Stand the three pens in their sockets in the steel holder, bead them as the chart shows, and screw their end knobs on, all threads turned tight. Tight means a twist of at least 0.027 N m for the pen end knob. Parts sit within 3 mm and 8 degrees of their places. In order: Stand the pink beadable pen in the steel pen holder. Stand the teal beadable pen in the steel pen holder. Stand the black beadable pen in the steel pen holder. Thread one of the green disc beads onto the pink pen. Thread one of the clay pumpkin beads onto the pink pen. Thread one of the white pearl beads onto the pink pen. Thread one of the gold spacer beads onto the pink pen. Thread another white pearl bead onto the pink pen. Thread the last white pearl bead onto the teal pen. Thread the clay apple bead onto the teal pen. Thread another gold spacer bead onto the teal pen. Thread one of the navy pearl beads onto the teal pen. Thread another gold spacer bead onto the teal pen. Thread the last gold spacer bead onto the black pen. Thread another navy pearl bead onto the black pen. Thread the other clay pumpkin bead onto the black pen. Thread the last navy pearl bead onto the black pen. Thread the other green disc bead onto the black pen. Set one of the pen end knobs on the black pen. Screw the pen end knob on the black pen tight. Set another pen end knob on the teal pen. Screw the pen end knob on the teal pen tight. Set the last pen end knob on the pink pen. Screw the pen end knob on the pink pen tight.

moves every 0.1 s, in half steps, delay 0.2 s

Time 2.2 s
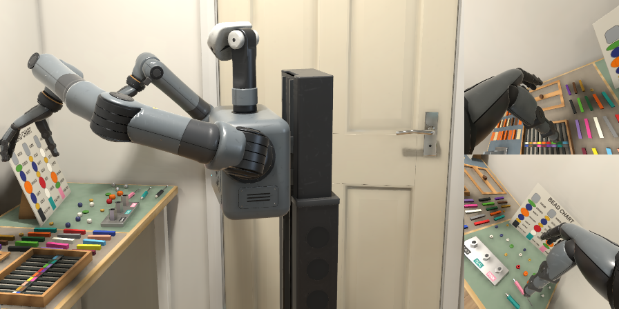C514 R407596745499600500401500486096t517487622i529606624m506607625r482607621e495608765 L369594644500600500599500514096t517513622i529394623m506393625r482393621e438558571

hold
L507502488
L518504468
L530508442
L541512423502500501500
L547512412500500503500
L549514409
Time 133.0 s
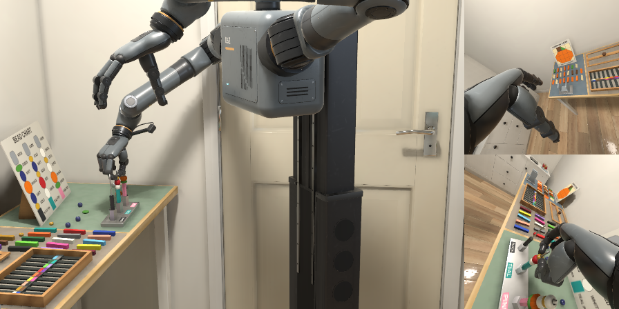C514 R407632716498600495449494414001t517532607i525555609m506544565r487541558e487536763 L452545540494600500593506537096t517513622i529394623m506393625r482393621e564497526

Rt500502499i500498499
Rt501500500i500499500
R500500500t500499500i500501500
Rt500498500i500502500
Rt500497500i500503500
Rt500497500i500503500
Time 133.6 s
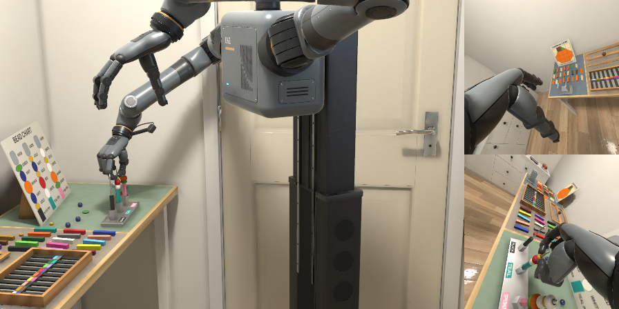C514 R406632716498600495449494414002t517531607i525556609m506544565r487541558e487536763 L452545540494600500593506537096t517513622i529394623m506393625r482393621e564497526

Rt500496500i501507500m500500504r500499503
Rt500499500m500500506r500499505
Rm500500506r500499506
Rm500500506r500500505
R500488500r500500504
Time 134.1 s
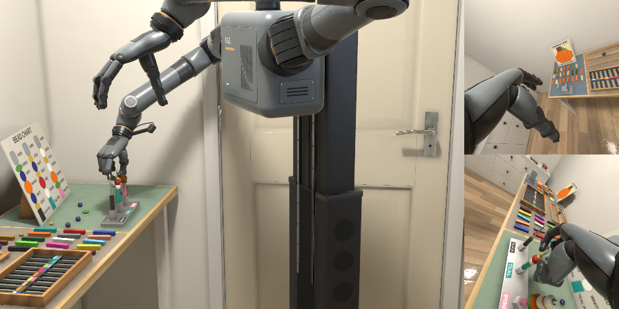C514 R406632716498600495449494414010t517528607i525563609m506544569r487540562e487536763 L452545540494600500593506537096t517513622i529394623m506393625r482393621e564497526

R500466500m500500503
R494450498500498500500t500498500i500502499
R483446492500494500500
R463464486500488500500i500502500e467498494
R439496480500482500500
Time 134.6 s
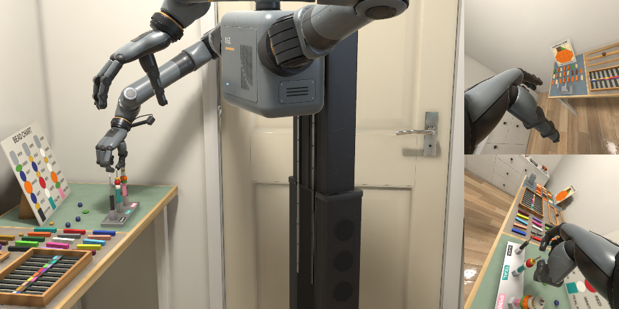C514 R405624716498600495450494413010t517527607i526565609m506544575r487540566e488532764 L452545540494600500593506537096t517513622i529394623m506393625r482393621e564497526

R428524478500476500500
R428538478500474500500
R438546479500474500500
R447552480499472502500
R452560480499472502500
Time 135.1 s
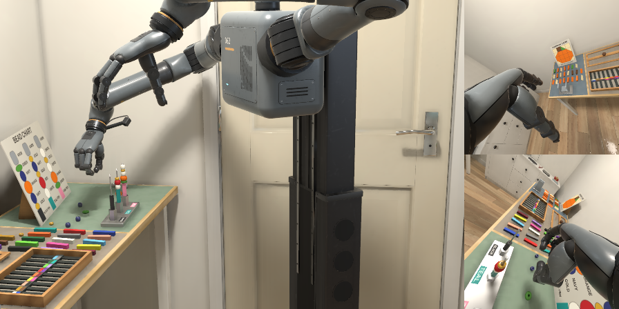C514 R389628710499600495469495405012t517526607i526566609m506544575r487540566e474543758 L452545540494600500593506537096t517513622i529394623m506393625r482393621e565497526

R458568482502474501500
R464568487502478501500
R472562490502482501500
R481552492502486501500
R490536497502492501500 L502500501
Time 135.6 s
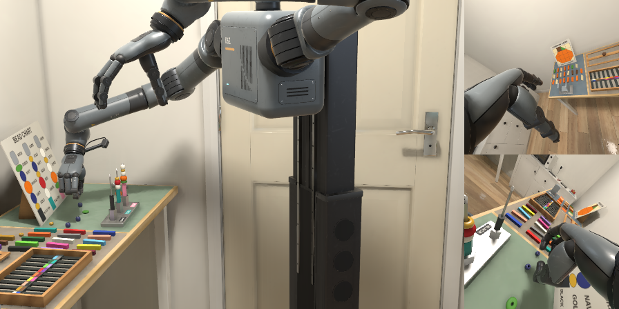C514 R377645706501600494493494400012t517526607i526566609m506544575r487540566e457562740 L452545540494600500593506537096t517513622i529394623m506393625r482393621e565497526

R496520499502496501500
hold
hold
R499500502
hold
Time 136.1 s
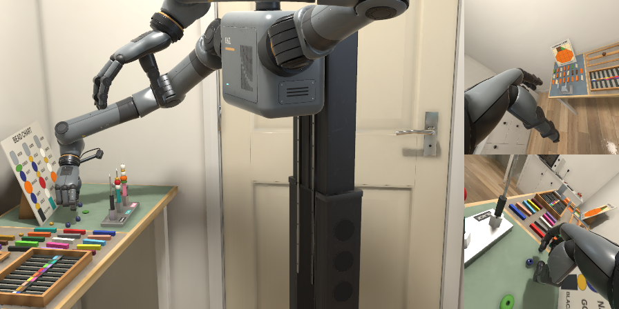C514 R375652705501600495499495400012t517526607i526566609m506544575r487540566e450566730 L452545540494600500593506537096t517513622i529394623m506393625r482393621e564497526

R500500500
R503508500
R504522501
R506532499
R504534498
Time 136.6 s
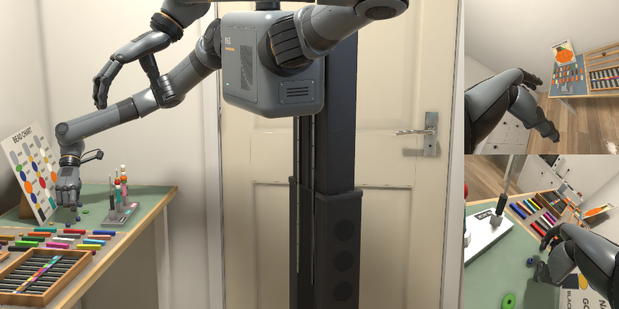C514 R376654705501600495499495400012t517526607i526566609m506544575r487540566e450566730 L452545540494600500593506537096t517513622i529394623m506393625r482393621e564497526

R504530498
R503522500
R500514500 L501500498
R499510502500500500500
R500506500
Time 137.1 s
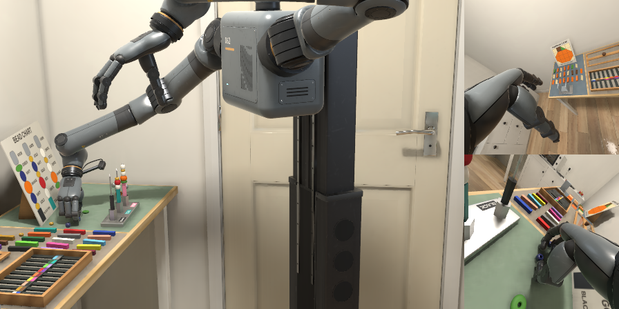C514 R377662705501600495499495400012t517526607i526566609m506544575r487540566e447569724 L452545540494600500593506537096t517513622i529394623m506393625r482393621e564497526

hold
Rt500502501i500497500
Rt500504501i499495500
hold
Rt500504500i500495500
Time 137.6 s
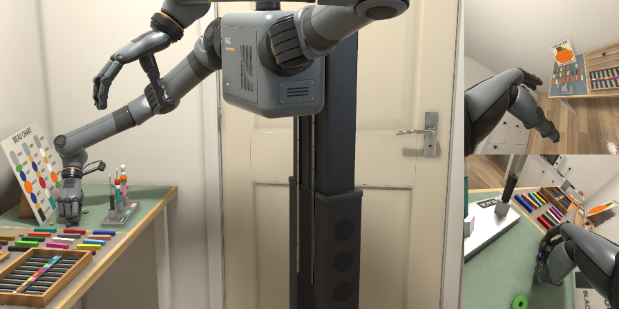C514 R377662705501600495499495400011t517527607i526565609m506544575r487540566e446569722 L452545540494600500593506537096t517513622i529394623m506393625r482393621e564497526

Ri499495500
Ri499495500
Rt500498500i500499499
Rt500501499i500498498m500500499r500500499
Ri500498498m500500497r500500497
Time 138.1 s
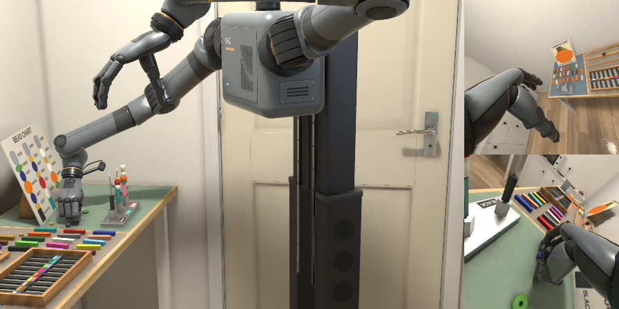C514 R377662705501600495499495400004t517530608i525558610m506544575r487540566e446569722 L452545540494600500593506537096t517513622i529394623m506393625r482393621e564497526

Rt501503499i500497499
R502500501t501502500m500500497r500500497 L499500502
Rm500500497r500500497
Rt500502500m500500497r500501498
R499498502
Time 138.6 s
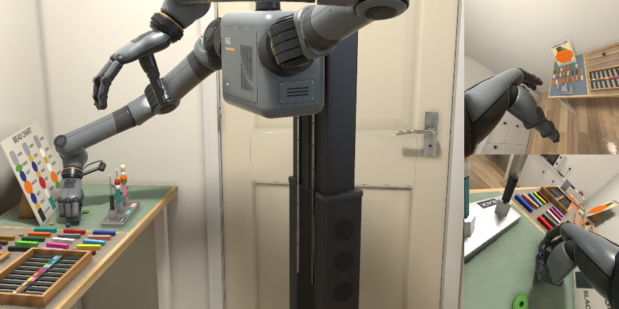C514 R377663705501600495499495400004t517530607i525558609m506544571r487540563e446569722 L452545540494600500593506537096t517513622i529394623m506393625r482393621e564497526

R499490502
R500476500
R504458501500498500500e521484547
R512442504500496500500e528474561
R523426506498494499500
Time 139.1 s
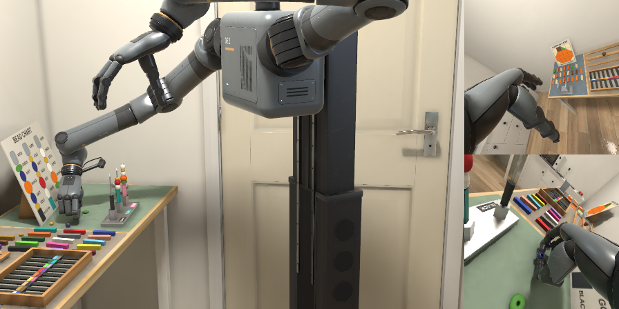C514 R377659705501600495499495400004t517530607i525558609m506544569r487541562e448569725 L452545540494600500593506537096t517513622i529394623m506393625r482393621e564497526

R532412508498492499500
R540408511500490500500t501503499i500497499r500500499
R545412510498488499500t501504499m500500499 L501498498
R550418514498488499500i500496499r500500498
R555424518498490499500t501505499m500501498r500501498e541434551
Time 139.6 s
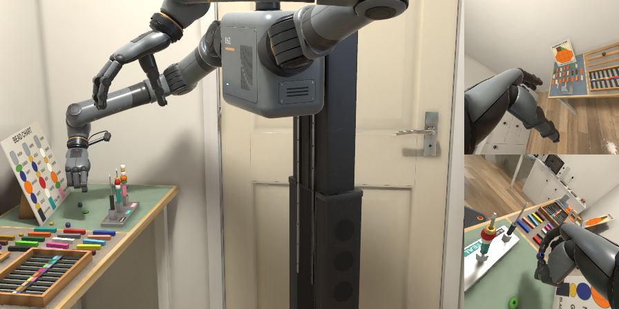C514 R385637707501600496506495400004t517530607i525558609m506544569r487541561e458558744 L452545540494600500593506537096t517513622i529394623m506393625r482393621e564497526

R563438520498492499500m500501498e545432546
R569454522498492499500i500496498r500501499e544438538
R561474520498494499500m500500498r500500499e536452526
R544490515498496499500e526468516
R522498507
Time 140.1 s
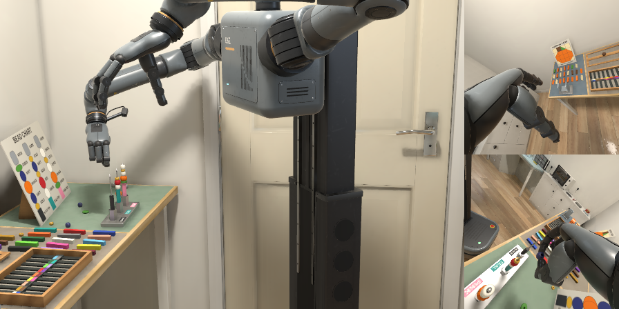C514 R402620712501600495515495401003t517531608i525557609m506545566r487542559e471541757 L452545540494600500593506537096t517513622i529394623m506393625r482393621e564497526

Rt501503498
Rt501502499i500497499m500500501r500500501
Rm500500502r500500502
Rm500500503
R502500501r500499502 L502500501
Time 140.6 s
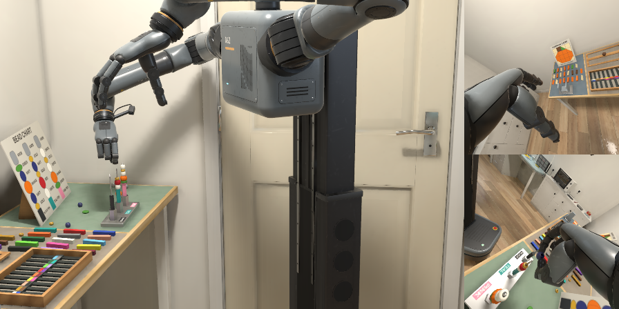C514 R406619713502600495516495401004t517531607i525557609m506544565r487542559e475536760 L452545540494600500593506537096t517513622i529394623m506393625r482393621e564497526

R502500504
R502500504
hold
hold
R503506505
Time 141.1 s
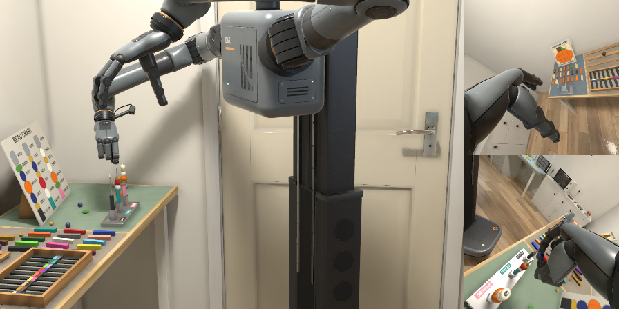C514 R406619714502600495516495401004t517531607i525557610m506544568r487541561e475536760 L452545540494600500593506537096t517513622i529394623m506393625r482393621e564497526

R505514509 L500500500
R504516508
R500514503
R500512497
R499510494
R498510496 L501500498
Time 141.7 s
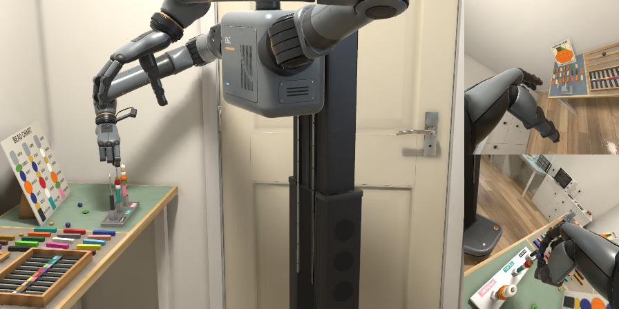C514 R407622715502600495516494401004t517531607i525557610m506544568r487541561e476538760 L452545540494600500593506537096t517513622i529394623m506393625r482393621e564497526

R500512497
R500516500
R500522500
R500524500
R500520500
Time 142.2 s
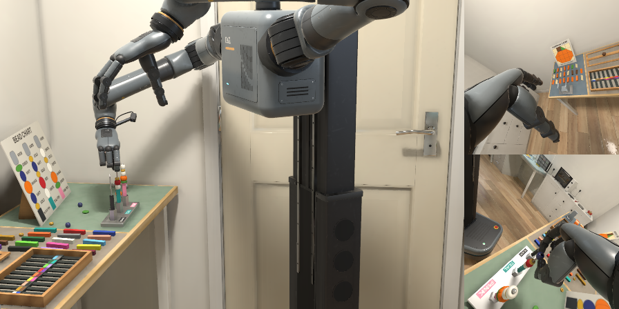C514 R407626715502600495516495401004t517531607i525557610m506544568r487541561e475541759 L452545540494600500593506537096t517513622i529394623m506393625r482393621e564497526

R502512501
hold
R500500500
hold
hold
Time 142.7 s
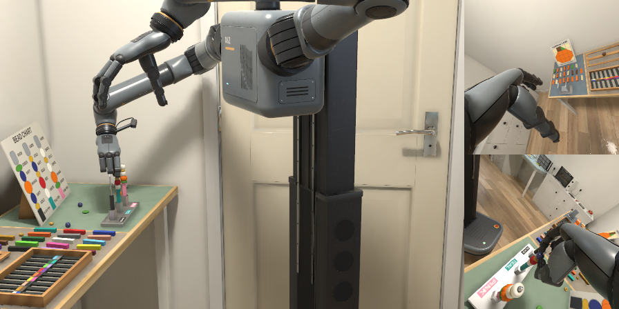C514 R407630715502600495516495401004t517531607i525557610m506544568r487541561e475544758 L452545540494600500593506537096t517513622i529394623m506393625r482393621e564497526

hold
hold
R499498502
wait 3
L499500502
Rt500501500i500498499
Rt500499500i500499500
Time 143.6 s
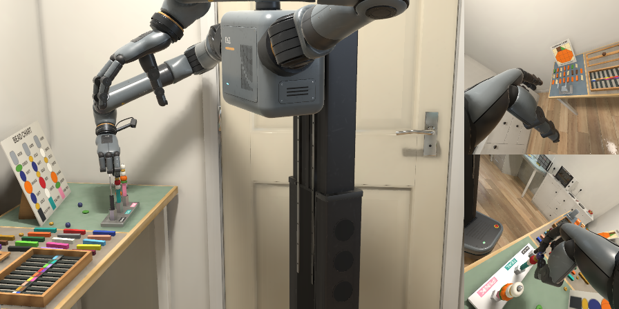C514 R406630715502600495516495401004t517531607i525557610m506544568r487541561e475544758 L452545540494600500593506537096t517513622i529394623m506393625r482393621e564497526

Ri500501500 L501500498
Rt500499500i500502500
Rt500498500i500503500
Rt500497500i500503500
Rt501496500i501506500m500500503r500500502
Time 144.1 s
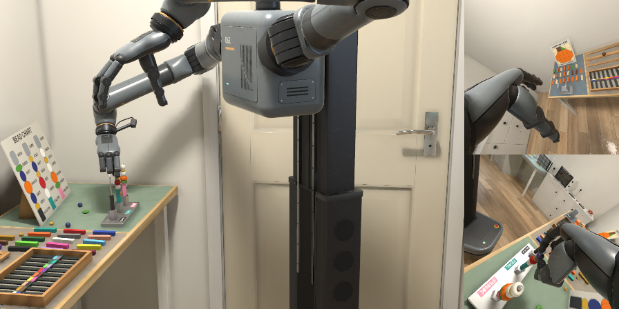C514 R407630715502600495516495401006t517529608i525559610m506544568r487541561e475544758 L452545540494600500593506537096t517513622i529394623m506393625r482393621e564497526

Rt501499500m500499505r500499504
Ri500503499r500499504
Ri500501499m500500504r500500503
R500488500t500501500r500500502
R500464500
